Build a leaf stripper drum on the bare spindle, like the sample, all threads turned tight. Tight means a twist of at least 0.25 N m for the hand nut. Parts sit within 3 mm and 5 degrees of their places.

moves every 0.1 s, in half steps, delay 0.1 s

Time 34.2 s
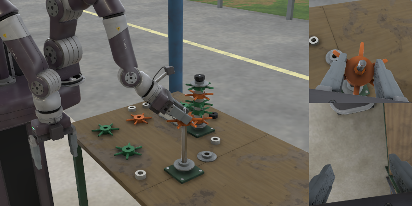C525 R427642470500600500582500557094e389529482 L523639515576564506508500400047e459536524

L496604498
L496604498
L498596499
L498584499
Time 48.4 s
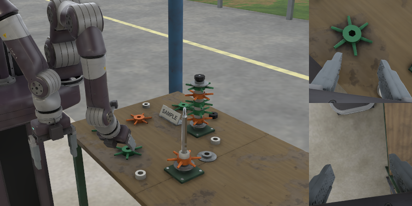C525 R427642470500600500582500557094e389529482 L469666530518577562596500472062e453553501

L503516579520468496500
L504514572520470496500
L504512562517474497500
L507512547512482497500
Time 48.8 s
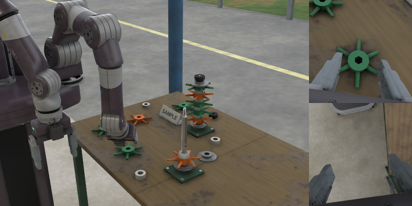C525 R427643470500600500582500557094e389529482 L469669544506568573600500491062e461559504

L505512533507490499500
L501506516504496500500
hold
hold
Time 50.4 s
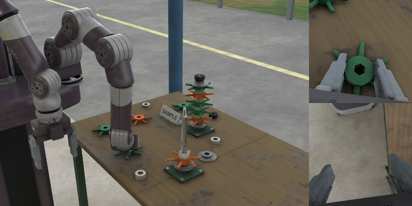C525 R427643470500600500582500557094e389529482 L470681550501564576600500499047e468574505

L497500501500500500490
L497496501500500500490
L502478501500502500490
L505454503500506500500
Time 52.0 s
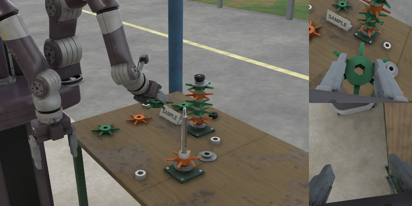C525 R427643470500600500582500557094e389529482 L503626540545565562581500442047e452527524

L567440432501532498500
L563452421501532498500
L553472419501532498500
L542488420501530498500
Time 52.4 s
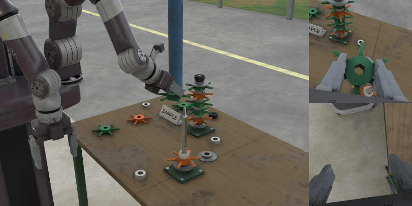C525 R427643470500600500582500557094e389529482 L515616527556564552568500427047e451524524

L523504440498520499500
L511512461498512499500
L501510483
hold
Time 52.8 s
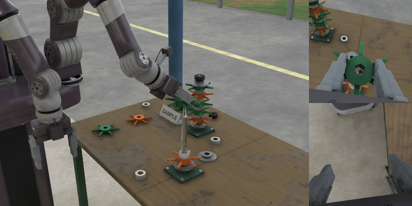C525 R427643470500600500582500557094e389529482 L521618515563564544557500418047e452527520

L497500501
L497498501
L497498501
L503504503
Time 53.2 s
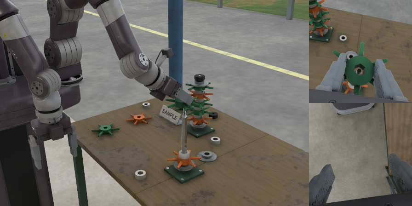C525 R427643470500600500582500557094e389529482 L521618515563564544557500418047e452527520

L507510503
L505518503
L500524500
L497536501
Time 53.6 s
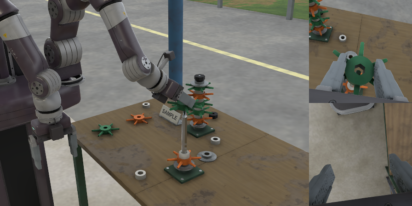C525 R427643470500600500582500557094e389529482 L522622516563564544558500418047e455530518

L496548500
L498560499
L498572499
L498588499
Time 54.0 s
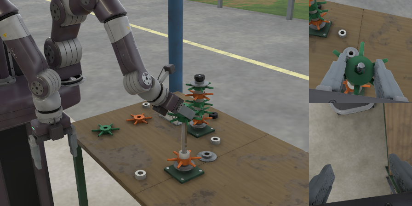C525 R427642470500600500582500557094e389529482 L522633516562564545558500418047e458535515

L498600499
L498600499
L498592499
L498570499498502499500
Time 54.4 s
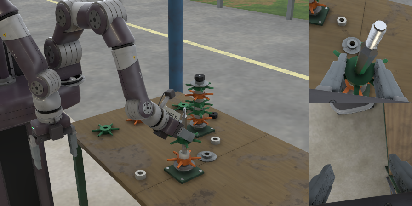C525 R427642470500600500582500557094e389529482 L522653516562564545558500419047e465550509

L498544499
L498520499
hold
hold
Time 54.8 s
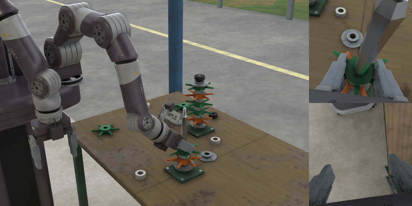C525 R427642470500600500582500557094e389529482 L522662516563564544558500418047e467560506

hold
L498500499499500502515
hold
hold
hold
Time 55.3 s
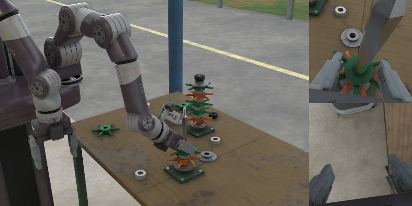C525 R427643470500600500582500557094e389529482 L522662516562564544557500418062e467560506

L493494501
L484480492
L473464483
L456446475496498505500
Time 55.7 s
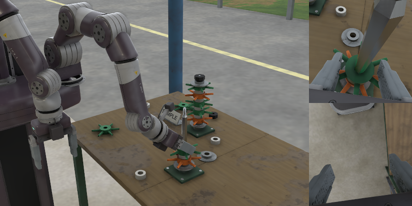C525 R427642470500600500582500557094e389529482 L521661515563564544557500418062e466558506

L443434471490498511488
L434424472488496516500
L431420477490496517500
L431418492490496517500
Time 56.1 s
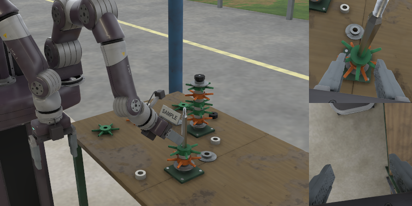C525 R427643470500600500582500557094e389529482 L509646509557572540559499419050e455539508

L438424515491496515500
L469454552491494514500
L504488581492494512500
L534518593493494510500
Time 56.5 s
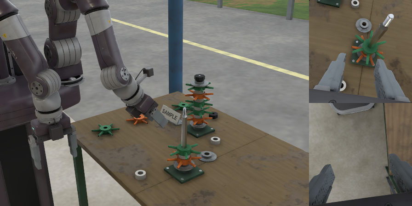C525 R427642470500600500582500557094e389529482 L500634514548580536561499421050e449527520

L550534587
L558540580499496502500
L560544574
L566546572503496497500
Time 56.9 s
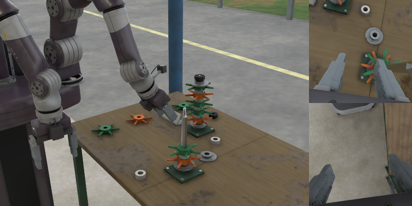C525 R427643470500600500582500557094e389529482 L509640530544583535563500422050e457530526

L569546570504496495500
L573548567506496492500
L574548563507496490500
L576548560508498488500
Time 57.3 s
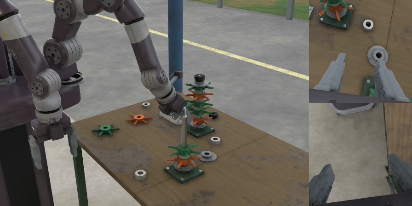C525 R427642470500600500582500557094e389529482 L524651544544581538565500424050e470541532

L578546556511498485500
L579546554512498484500
L580548550512496484500
L576546546514496484500
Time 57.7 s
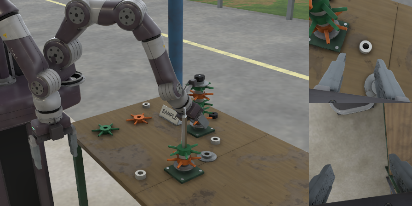C525 R427642470500600500582500557094e389529482 L542663558550573546567500426050e483560538

L568542538514498484500
L552532526510500487500
L532522517504500491500
L515510507
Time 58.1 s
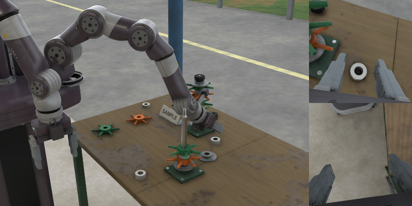C525 R427643470500600500582500557094e389529482 L555672565555565552568501427050e489574540

hold
hold
hold
L496510500
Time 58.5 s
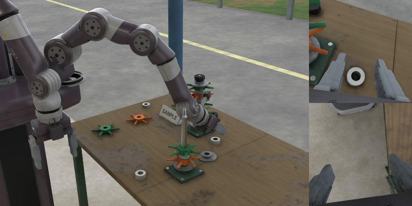C525 R427642470500600500582500557094e389529482 L556673565556564552568500427050e489575540

L494524499
L494536499
L494538499
L494532499
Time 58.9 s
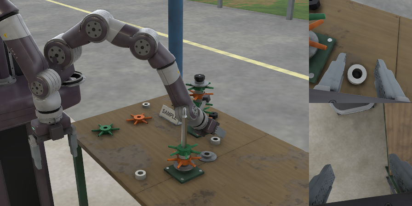C525 R427642470500600500582500557094e389529482 L556677565556564552568500427050e490579540

L496522500
hold
hold
L497498501
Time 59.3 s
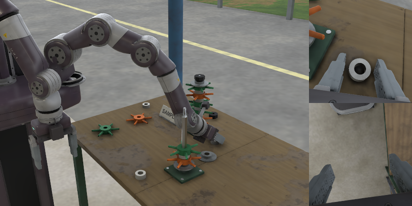C525 R427643470500600500582500557094e389529482 L556683565556564552568500427050e490584540

L497498501502500501460
L497498501502500501460
L498498499500500500460
L497498501498500499490
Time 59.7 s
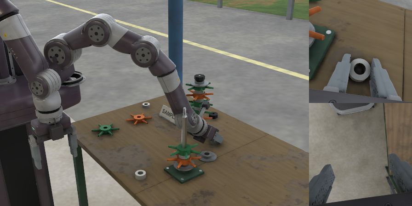C525 R427643470500600500582500557094e389529482 L556683565556564553568501427035e490585540

L497494501500500500490
L498476499500500500490
L499454497497502501500
L498436495491506509500
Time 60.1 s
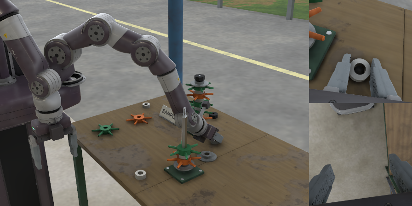C525 R427643470500600500582500557094e389529482 L556680565556564552568500427035e489580540

L498424490485512517500
L500412485483518523500
L503406479482520525500
L507400470486520520500
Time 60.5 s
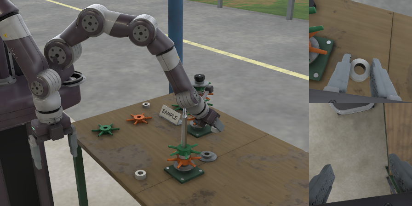C525 R427643470500600500582500557094e389529482 L556664562552576540560500420035e487559544

L511396463491522515500
L511398457497522507500
L515400449501524498500
L514404441505524489500
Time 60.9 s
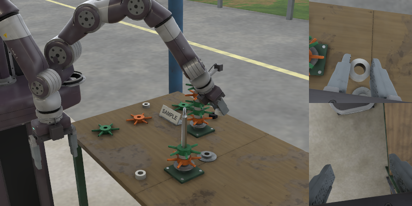C525 R427643470500600500582500557094e389529482 L558646555550582528549500413035e484546544

L514408436507522479500
L511418434510520474500
L508428431511518472500
L497436426508514477500
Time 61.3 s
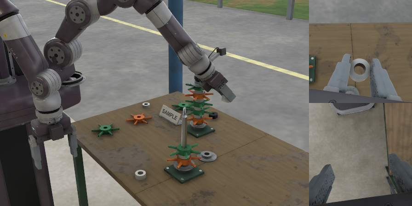C525 R427643470500600500582500557094e389529482 L562628542564573524535500406035e476536539

L484444420503510484500
L461456418
L440468421
L419482436
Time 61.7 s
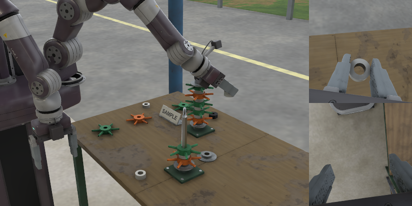C525 R427643470500600500582500557094e389529482 L557616524574564521527500404035e465531531

Re500502500 L404494451e454470476
L397504470
L395512484
L401518496
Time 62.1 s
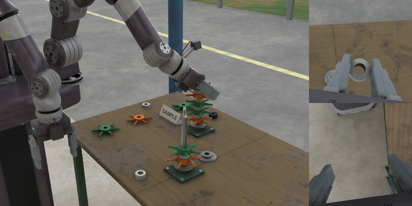C525 R427643470500600500582500557094e389529482 L541614515574564521527500404035e457526527

L412518503
L437518508
L459516507
L480512506
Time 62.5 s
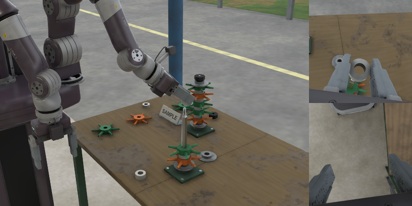C525 R427642470500600500582500557094e389529482 L522618514574564521527500404035e449524527

hold
L497498503
hold
hold
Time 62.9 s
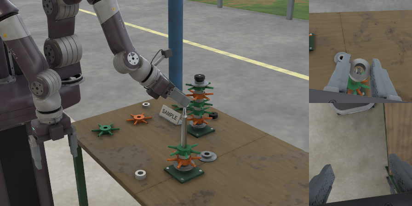C525 R427643470500600500582500557094e389529482 L521619515574564521528500404035e449524527

hold
L503504499
L505510498
L504518500
